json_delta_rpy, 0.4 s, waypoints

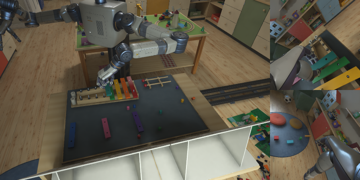R 535 -321 251, 0 0 -100, 100 0 0, 96, tips 15 -12 123, 21 106 124, 4 106 125, -13 107 122, -28 104 102. L 441 286 111, 1 0 -100, -66 75 0, 20, tips 15 -29 124, 23 -64 125, 6 -63 125, -10 -43 56, -22 -42 51. Base. Camera 1007 771 720, -66 -36 -66, -48 88 0

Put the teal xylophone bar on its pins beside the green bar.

{"right": {"position": {"x": 0.1, "y": 0.0, "z": 0.0}}, "left": {"position": {"x": 3.8, "y": -28.6, "z": -18.5}, "rotation": {"roll": 0.0, "pitch": 0.0, "yaw": 0.5}, "grip": 0.05, "thumb": {"thumb_x": 2.0, "thumb_y": -25.1, "thumb_z": -9.0}, "index": {"index_x": -1.6, "index_y": 13.1, "index_z": -4.1}, "middle": {"middle_x": -0.4, "middle_y": 13.8, "middle_z": -5.9}, "ring": {"ring_x": -0.2, "ring_y": -0.3, "ring_z": -0.2}, "little": {"little_x": 0.4, "little_y": 0.0, "little_z": -0.1}}, "base": {"forward": -0.1, "left": 0.1, "turn_left": 0.0}}
